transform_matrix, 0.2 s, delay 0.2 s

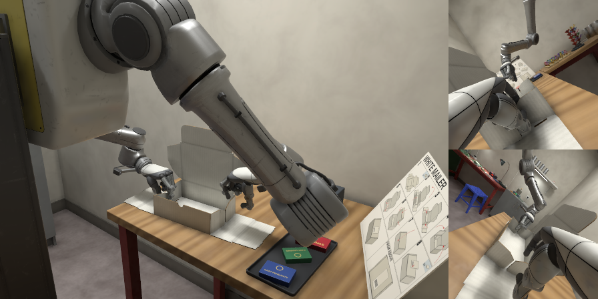R 494 -151 91, 11 25 -96, 8 96 26, 24, tips 15 23 122, 17 78 124, 7 47 80, -11 43 71. L 480 104 30, -8 -53 -85, 2 85 -53, 0, tips 20 -48 118, 19 -63 127, 7 -48 67, -11 -47 59. Base. Camera -362 -635 618, 80 49 -34, 52 -85 1
right matrix: -0.991 0.080 0.108 0.494 0.105 0.962 0.252 -0.151 -0.083 0.261 -0.962 0.091; gripper: 0.024; thumb: 0.015 0.023 0.122; index: 0.017 0.078 0.124; middle: 0.007 0.047 0.080; ring: -0.011 0.043 0.071
left matrix: -0.997 0.020 -0.079 0.480 0.059 0.849 -0.526 0.104 0.057 -0.529 -0.847 0.030; gripper: 0.000; thumb: 0.020 -0.048 0.118; index: 0.019 -0.063 0.127; middle: 0.007 -0.048 0.067; ring: -0.011 -0.047 0.059
base: 0.000 0.000 0.000

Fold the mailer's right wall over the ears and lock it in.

right matrix: -0.997 0.009 -0.077 0.487 -0.010 0.970 0.242 -0.214 0.077 0.242 -0.967 0.051; gripper: 0.023; ring: -0.011 0.044 0.071
left matrix: -0.995 0.003 -0.100 0.479 0.056 0.847 -0.528 0.103 0.083 -0.531 -0.843 0.021; thumb: 0.021 -0.065 0.112; index: 0.024 -0.036 0.108; middle: 0.007 -0.048 0.068; ring: -0.012 -0.047 0.060
